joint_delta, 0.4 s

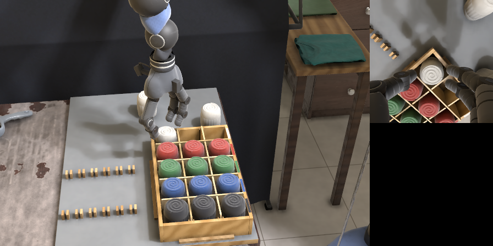R joints 35 85 -70 111 -59 -17 -67, 454 -623 117, 0 -1 -100, -100 4 0, 56, tips 0 -40 176, 15 38 178, -15 39 178. Torso joints 907. Camera 1306 69 972, -64 -47 -61, -59 81 -1

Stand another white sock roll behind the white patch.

R472564489494556543446501i500500500m500500500
